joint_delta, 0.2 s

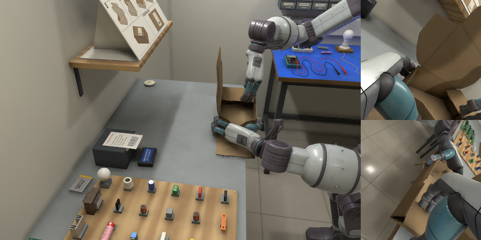R joints 47 42 -44 123 56 -81 -39, 539 -115 879, 24 -24 -94, 0 97 -24, 66, tips 21 15 153, 29 103 154, 6 100 154. L joints 10 12 -1 105 82 -51 9, 572 70 838, 0 -97 -24, -100 0 -1, 119, tips 25 19 148, 31 -140 145, 7 -141 148. Torso joints 513. Base. Camera 626 1035 1467, 14 -82 -55, -99 -17 -1

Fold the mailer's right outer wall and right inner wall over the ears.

R470518522496525554474495t500505500i500496500m500498500 L501501499498497499505500t498474505i498512504m499510502 B500500500
